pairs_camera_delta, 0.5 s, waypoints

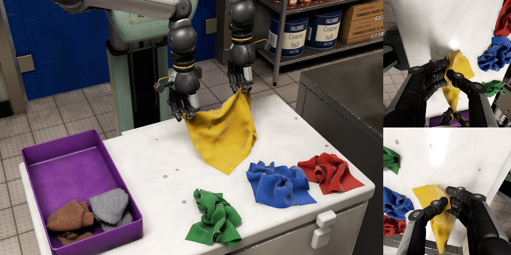R -14 -37 1375, 5 85 53, -63 -38 67, 1, tips 0 -7 143, 23 7 145, 0 11 146, -23 5 145. L 155 -119 1442, 8 88 47, 32 43 -85, 0, tips 0 7 142, 23 -6 145, 0 -10 146, -23 -6 144. Base. Camera 1780, 0 -80 -60

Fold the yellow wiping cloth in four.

R: position x=-23 y=-48 z=-34 rotation rx=-2.0 ry=+5.8 rz=+2.8 grip=-1 thumb thumb_x=+0 thumb_y=+5 thumb_z=-2 index index_x=+0 index_y=-1 index_z=+0 middle middle_x=+0 middle_y=-6 middle_z=-2 ring ring_x=+0 ring_y=-1 ring_z=+0 | L: position x=-9 y=-30 z=-31 rotation rx=-0.6 ry=-2.1 rz=-1.9 thumb thumb_x=+0 thumb_y=-3 thumb_z=-2 index index_x=+0 index_y=+0 index_z=+0 middle middle_x=+0 middle_y=+4 middle_z=-2 ring ring_x=+0 ring_y=+0 ring_z=+0 | base forward=+0 left=+0 turn_left=+0.0
